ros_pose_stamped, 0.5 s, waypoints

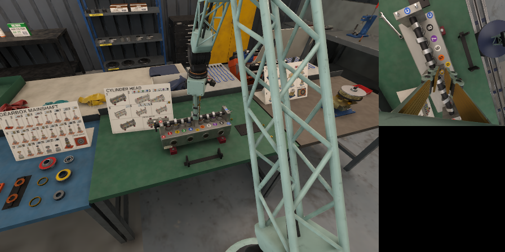R 761 -55 1016, 0 0 -100, -88 47 0, 19. Base. Head -16 43. Camera 60 187 1621, 70 -20 -68, -27 -96 0
pose: {position: {x: 0.7614, y: -0.0555, z: 1.0155}, orientation: {x: 0.512, y: -0.859, z: -0.001, w: 0.001}}
gripper: {position: 0.0189}
base: {forward: 0.0000, left: 0.0000, turn_left: 0.000}
head: {pan: -0.279, tilt: 0.753}

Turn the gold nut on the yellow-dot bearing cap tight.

pose: {position: {x: 0.7610, y: -0.0554, z: 1.0154}, orientation: {x: 0.814, y: -0.581, z: 0.000, w: 0.001}}
base: {forward: 0.0000, left: 0.0001, turn_left: 0.000}
